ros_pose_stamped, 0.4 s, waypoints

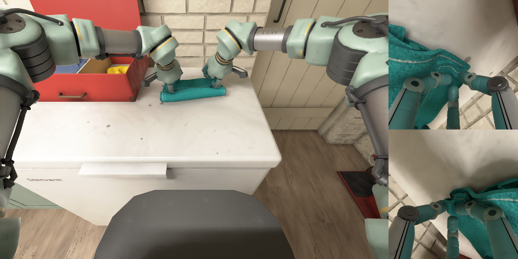R 719 -78 23, 52 12 -85, -55 80 -22, 15, tips 0 -18 146, 10 5 143, -15 8 146. L 689 93 23, 53 2 -85, 31 92 22, 14, tips 0 17 146, 10 -6 144, -14 -8 146. Base. Head 0 48. Camera 105 0 401, 66 0 -75, 0 -100 0
right_pose: {position: {x: 0.7187, y: -0.0778, z: 0.0233}, orientation: {x: -0.313, y: 0.908, z: -0.028, w: 0.275}}
right_gripper: {position: 0.0151}
right_thumb: {thumb_x: 0.0000, thumb_y: -0.0180, thumb_z: 0.1464}
right_index: {index_x: 0.0103, index_y: 0.0055, index_z: 0.1433}
right_middle: {middle_x: -0.0151, middle_y: 0.0078, middle_z: 0.1461}
left_pose: {position: {x: 0.6887, y: 0.0930, z: 0.0228}, orientation: {x: 0.184, y: 0.943, z: 0.064, w: 0.270}}
left_gripper: {position: 0.0138}
left_thumb: {thumb_x: 0.0000, thumb_y: 0.0173, thumb_z: 0.1463}
left_index: {index_x: 0.0100, index_y: -0.0058, index_z: 0.1442}
left_middle: {middle_x: -0.0137, middle_y: -0.0078, middle_z: 0.1459}
base: {forward: 0.0000, left: 0.0000, turn_left: 0.000}
head: {pan: 0.001, tilt: 0.839}

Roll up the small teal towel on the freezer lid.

right_pose: {position: {x: 0.7183, y: -0.0775, z: 0.0221}, orientation: {x: -0.314, y: 0.909, z: -0.028, w: 0.274}}
right_gripper: {position: 0.0304}
right_thumb: {thumb_x: 0.0000, thumb_y: -0.0210, thumb_z: 0.1462}
right_index: {index_x: 0.0247, index_y: 0.0153, index_z: 0.1491}
right_middle: {middle_x: -0.0175, middle_y: 0.0098, middle_z: 0.1466}
left_pose: {position: {x: 0.6882, y: 0.0931, z: 0.0218}, orientation: {x: 0.184, y: 0.943, z: 0.064, w: 0.269}}
left_gripper: {position: 0.0308}
left_thumb: {thumb_x: 0.0000, thumb_y: 0.0204, thumb_z: 0.1470}
left_index: {index_x: 0.0255, index_y: -0.0143, index_z: 0.1488}
left_middle: {middle_x: -0.0177, middle_y: -0.0101, middle_z: 0.1471}
